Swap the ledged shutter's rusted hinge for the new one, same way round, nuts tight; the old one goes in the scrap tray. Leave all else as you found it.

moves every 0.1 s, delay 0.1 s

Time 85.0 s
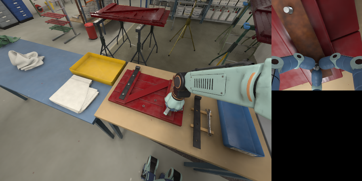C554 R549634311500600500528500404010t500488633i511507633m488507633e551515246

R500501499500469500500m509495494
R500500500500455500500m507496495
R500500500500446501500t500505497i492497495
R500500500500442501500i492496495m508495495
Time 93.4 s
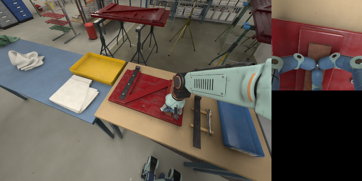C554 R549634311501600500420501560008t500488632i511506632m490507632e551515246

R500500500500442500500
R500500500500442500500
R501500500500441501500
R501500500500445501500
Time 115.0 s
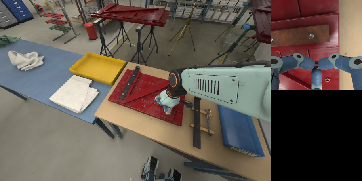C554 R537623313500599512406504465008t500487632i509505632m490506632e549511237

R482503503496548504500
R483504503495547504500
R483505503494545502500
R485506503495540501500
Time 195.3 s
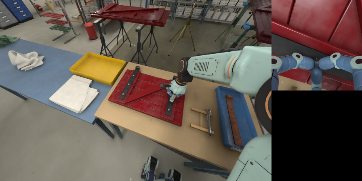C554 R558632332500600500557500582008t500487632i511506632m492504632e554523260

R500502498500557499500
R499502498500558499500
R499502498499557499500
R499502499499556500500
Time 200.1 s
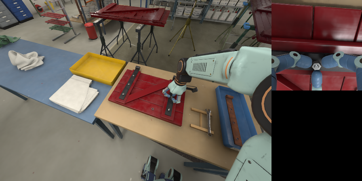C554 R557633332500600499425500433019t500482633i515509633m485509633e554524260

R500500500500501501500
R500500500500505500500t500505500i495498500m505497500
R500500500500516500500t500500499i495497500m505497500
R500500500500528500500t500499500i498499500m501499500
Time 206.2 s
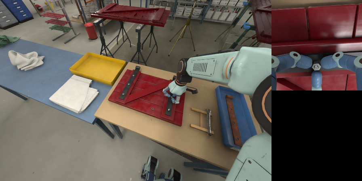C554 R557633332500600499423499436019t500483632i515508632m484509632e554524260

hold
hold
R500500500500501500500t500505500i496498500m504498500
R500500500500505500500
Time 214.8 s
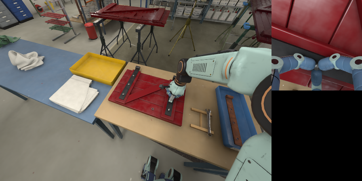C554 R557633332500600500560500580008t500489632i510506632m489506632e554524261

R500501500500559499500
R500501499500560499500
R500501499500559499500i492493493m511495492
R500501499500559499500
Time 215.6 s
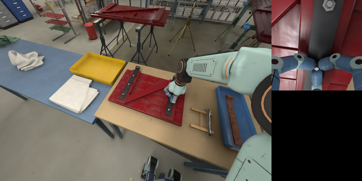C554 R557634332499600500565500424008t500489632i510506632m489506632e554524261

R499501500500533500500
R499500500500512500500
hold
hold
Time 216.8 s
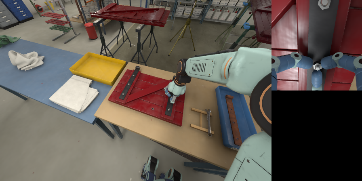C554 R557634332500600499582500443017t500483632i514508632m486508632e554524261

R500500500501441501500
R500500500500442501500
R500500500500442501500t500499501i500500501
R501500500500441501500
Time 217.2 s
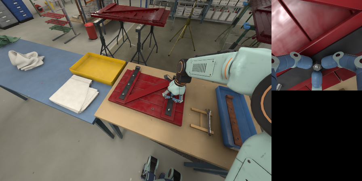C554 R557634332500600500599500517018t500483632i515509632m485509632e554524261

R501500500500442500500
R500500500500440500500
R499500500500441501500i501500500
R500500500500441501500
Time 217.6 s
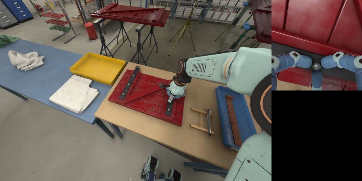C554 R557634332500600500547500588019t500482633i515509633m485509632e554524261

R501500500500441501500
R500500500500441501500
R500500500500442501500
R500500500500441501500
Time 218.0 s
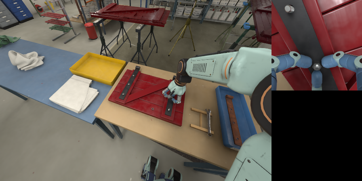C554 R557634332500600500451500587019t500482633i516509633m485509632e554524261

R500500499501440501500
R500500499501441501500
R500500500500442500500
R500500501500441500500
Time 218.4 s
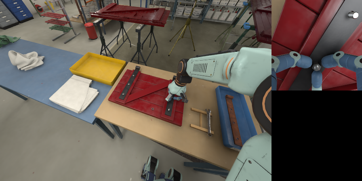C554 R557634332499600500404499527019t500482633i516509633m485509632e554524260

R500500500500441501500
R501500499501446501500
R501500500501465500500
R500500500
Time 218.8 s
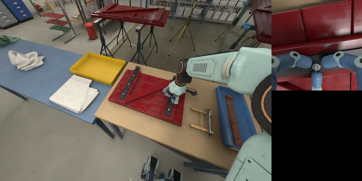C554 R557634332500600500417500444019t500482633i516509633m485509632e554524260

hold
hold
R500500500500501500500t500505500i495498500m504498501
R500500500500504500500
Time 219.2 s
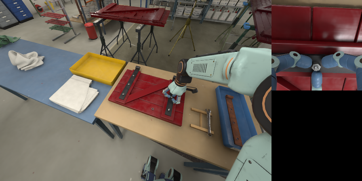C554 R557634332500600500424500435019t500483633i516509633m485509632e554524260

R500500500500515500500t500505500i495498500m504497500
R500500500500529500500t500500499i495497500m500499500
R500500500499543500500t500499499i498498499
R500500500499553499500t500505497i494496495m507495495
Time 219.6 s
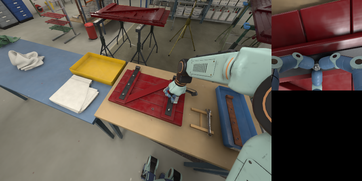C554 R557634332500600500407500462011t500486633i511506634m488508633e554524260

R500500501500558499500t500511494i488494490m514491489
R500500501500559499500t500514491i484491485m518489484
R500500501500559500500
R500500501500558500500t500511492
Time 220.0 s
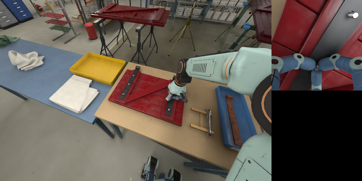C554 R557634332500600500417500556008t500489632i509507632m489506633e554524260

R500500501499559499500
R500500501499559499500
R500500500500559499500
R500499500500558500500
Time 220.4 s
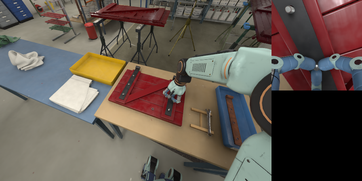C554 R557634332500600499492501600008t500489632i509507632m489506633e554524261

R500499500500559500500
R500499500500559499500
R500499500500559499500
R500499500500559499500
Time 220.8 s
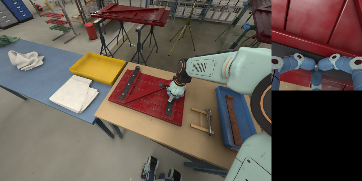C554 R557634332500600500565500576008t500489632i509507632m489506633e554524261

R500499500500558499500
R500499499500558500500t500511493i485489486m518491485
R500499499500558500500
R499499499499559499500
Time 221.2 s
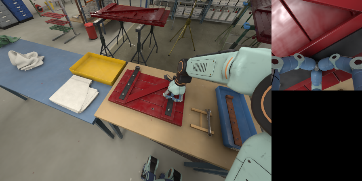C554 R557634332499600500599501487008t500489632i509507632m489506633e554524260

R499499499499559499500
R499499499500554499500
R499499499500534499500
R499499500500511500500
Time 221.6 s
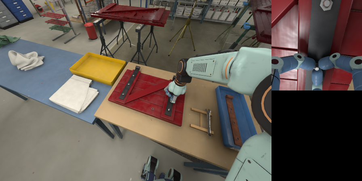C554 R557633332500600500566500425008t500488632i511506633m490507633e554524260

R499500500i482490484
hold
Rt500509494i486492488m513492489
Rt500503498i495497497m505497497
Rt500499500i501500500m499500500
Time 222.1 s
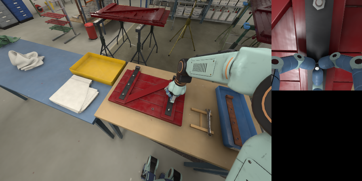C554 R557633332500600500563500423009t500488633i511506633m490508633e554524260

Rt500496500i503502500m497502500
Rt500494500i504503500m495503500
R500500500t500488500i510506499m489505500
Rt500491500i508505499
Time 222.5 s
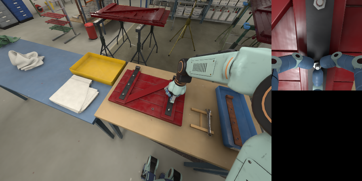C554 R557633332500600500563500423015t500485633i514507633m488509633e554524260

Ri505503500m494502500
Ri501501500
hold
R500498500
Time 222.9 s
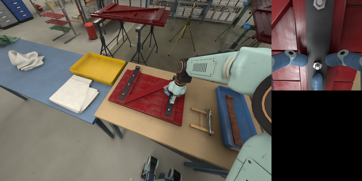C554 R557633332500600500563500423032t500476633i521512633m479513633e554524260

R499490500
R498482499501496500500
R493483495503485499500
R486488492505473498500
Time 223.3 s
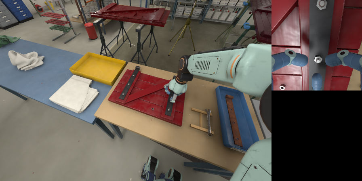C554 R556628332500600502568501426033t500476633i521512633m479512633e554522258

R481491489506462497500
R478493487507456497500
R477493486508453496500
R477494486507453495500
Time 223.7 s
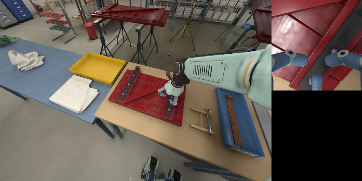C554 R546624326501599514599501486033t500476633i521512633m479512633e550515246

R477498487503453495500
R477501488499452496500
R477504488495452496500
R477505488493453495500
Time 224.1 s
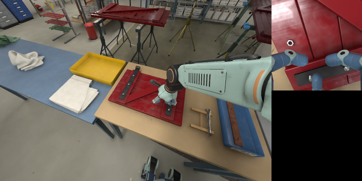C554 R536624320498599514582494556033t500476633i521512633m479512633e548513243

R477506489492454496500
R478507489492456497500
R484509491493466498500
R490511494496479499500
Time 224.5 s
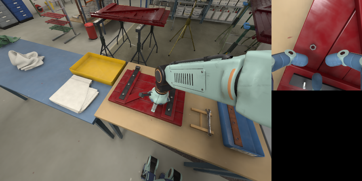C554 R527627316499600503538498592033t500476633i521512633m479512633e546515246

R495515497498489500500
R498516499
R500511500
R500504500500500500500
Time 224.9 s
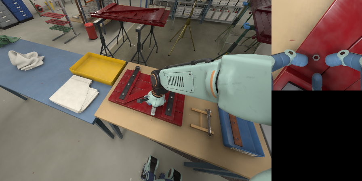C554 R525633315500600500524500597033t500476633i521512633m479512633e544517251

hold
hold
R500504500t500506500i496498500m504497500
R501509499
R501512499t500505500i496498500m505497500
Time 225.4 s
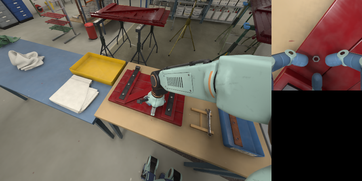C554 R525635315500600500524500597028t500479633i519511633m481511633e544518252

R501511500t500503500i496497500m505497500
R500508500t500503500i496497500m505497500
R500505500t500503500i496497500m505497500
R500503500t500504500i495498500m505497500
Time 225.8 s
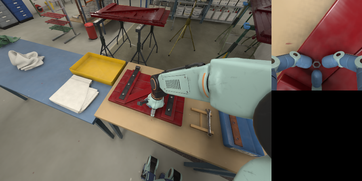C554 R526639315500600500524500597016t500484633i515508633m487508633e544519254

Rt500504500i495498500m505497500
Rt500504500i495498500m505497500
Rt500501499i498499498m503499498
Rt500503497i494496495m506496494
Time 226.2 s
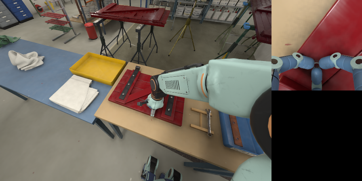C554 R526639315500600500524500597009t500487633i511507634m490506634e544519254

R500500500t500506495i490494492m510494491
R500499500
R500497500
R500494500t500507495i490495492
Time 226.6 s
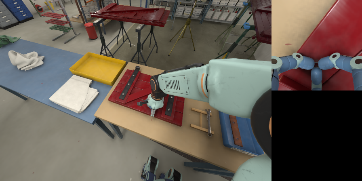C554 R526639315500600500524500597008t500487632i511506632m491505632e544519254

R500490500
R500482500
R500477500500498500500
R502478499500493500500
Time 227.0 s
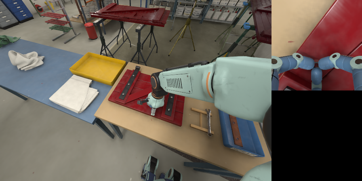C554 R526634315500600500524500597008t500487632i511506632m491505632e544517251

R504482500501485500500
R507489499503471500500
R510495498504459500500
R512497498504453499500
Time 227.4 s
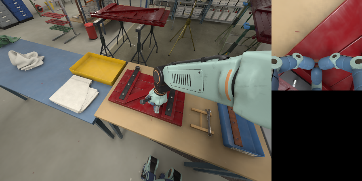C554 R528626314500600503490497599008t500487632i511506632m491505632e546514244

R513497498504452498500
R513497498504451497500
R512497498504451496500
R512497498504450495500
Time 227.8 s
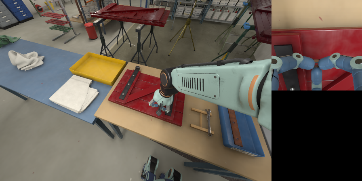C554 R533625314499600508433493574008t500487632i511506632m491505632e548512241

R512498498503451495500
R513500498501452495500
R513501498499451495500
R512502498497451495500
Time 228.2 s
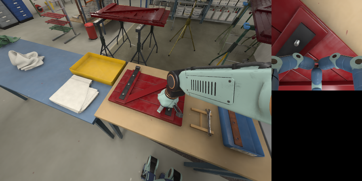C554 R538625313499599512400498508008t500487632i511506632m491505632e549511237

R512503498496450495500
R512504499496450496500
R512503499496451497500
R511503499497455498500
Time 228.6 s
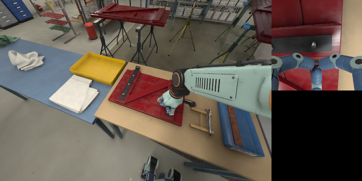C554 R544626312500600506422503437008t500487632i511506632m491505632e550512240

R511503498497458499500
R508502499497467500500
R506501499498478500500
R503501500499489500500
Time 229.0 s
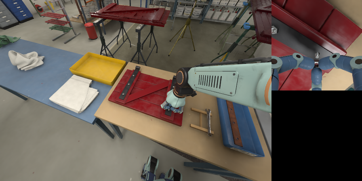C554 R548627311500600501473500404008t500487632i511506632m491505632e551513242

hold
Ri490494492
hold
hold
R499502500
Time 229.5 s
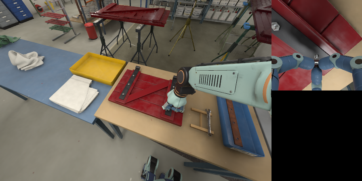C554 R549627311500600500482500402008t500487632i511506632m491505632e551513242

R499504499501500500500
R499504499
R499504500
R499505500
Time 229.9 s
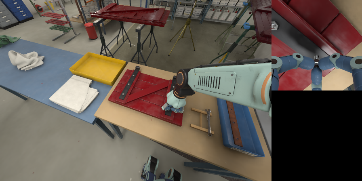C554 R549629311500600500482500402008t500487632i511506632m491505632e551513243

R499505500
R499505500
R500505500
R500505500
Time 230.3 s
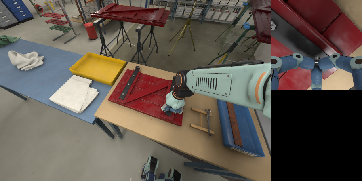C554 R548631311500600501482500402008t500487632i511506632m491505632e551514244

R500505500
R500503500
hold
R500501500500500499500
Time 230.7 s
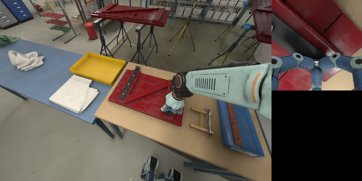C554 R548632311500600500482500402008t500487632i511506632m492505632e551514245

hold
Ri490493492m508495494
R500501500500502500500
R500501500500514500500
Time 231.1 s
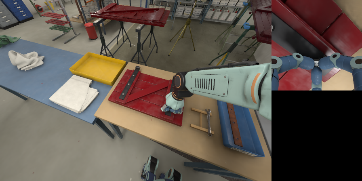C554 R548632311500600500482501402008t500487632i511506632m492505632e551514245

R500501501500528500500
R500501501500541500500
R500501501500552500500
R500501501500556500500
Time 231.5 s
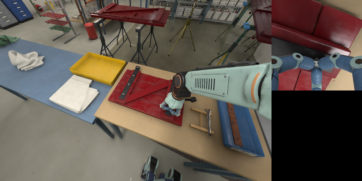C554 R548632311500600501438501421008t500487632i511506632m492505632e551514245

R501501501500557500500
R501501501500557499500
R501501501499556499500
R501501501500557500500
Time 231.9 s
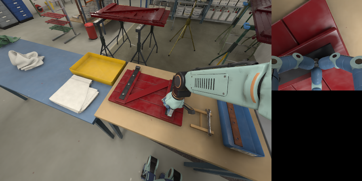C554 R549632311501600501400501494008t500487632i511506632m492505632e551514245

R502501500500557500500
R502501500500556500500
R502501500500557500500
R502501499500557500500
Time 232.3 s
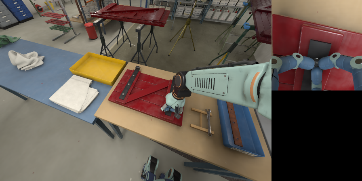C554 R549632312500600501431500572008t500487632i511506632m492505632e551515245

R502501499500556500500
R501501499500557500500
R501501498500556500500
R501501498500557500500
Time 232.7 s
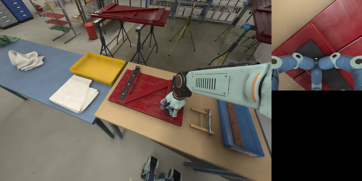C554 R549632311500600501519499598008t500487632i511506632m492505632e552514245

R501501498499557500500t500508494m507495495
R500501498499557500500
R500501498500556499500
R500501498500557499500
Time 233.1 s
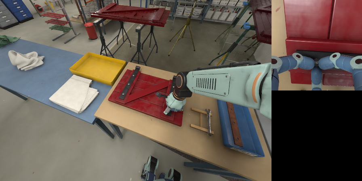C554 R549632311500600500581500558008t500487632i511506632m492505632e552515245

R500501498500557500500
R499501499500555500500
R499501499500556500500
R499501499500556500500
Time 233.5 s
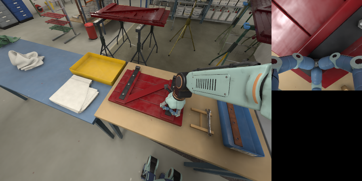C554 R549632311500600501597500477008t500487632i511506632m492505632e551514245

R499501499500557499500
R499501500500556499500
R499502500500552500500
R499501500500533500500
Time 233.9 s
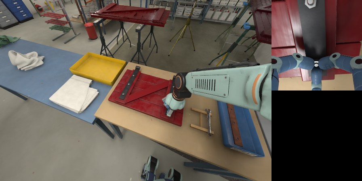C554 R549632310500600501547501412008t500487632i511506632m491505632e551514245

R500501500
hold
hold
R500501500500499500500t500504497i495496496m504498498
R500501500500495500500t500501500i499500500m501500500
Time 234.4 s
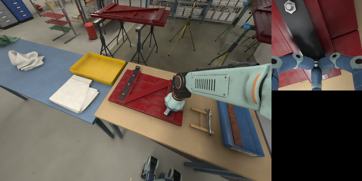C554 R549632311500600501529501404008t500487632i511506632m491505632e551514245

R500501500500483500500t500498500i502501500m498501500
R500501500500468500500t500495500i504502500m496502500
R500502500500454500500i504502500
R500501500500446500500m497502500
